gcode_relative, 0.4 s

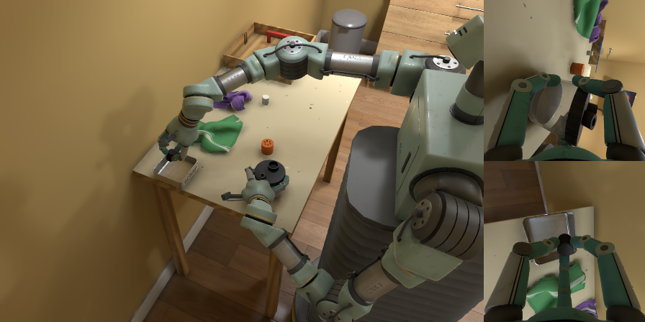R 725 -45 95, 41 10 -91, 65 -73 21, 20, tips 0 -17 146, 16 10 146, -16 9 146. L 457 -56 44, 24 -87 -42, 57 -23 79, 69, tips 0 23 145, 17 -5 143, -77 -40 141. Base. Camera 283 662 961, 20 -63 -75, -96 -28 -1

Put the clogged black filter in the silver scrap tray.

T1 G91 G1 X2.0 Y2.8 Z-40.3 A0.2 B0.2 C0.0 S5.2
T2 G91 G1 X0.0 Y0.0 Z0.0 A0.0 B0.0 C0.0 S53.8
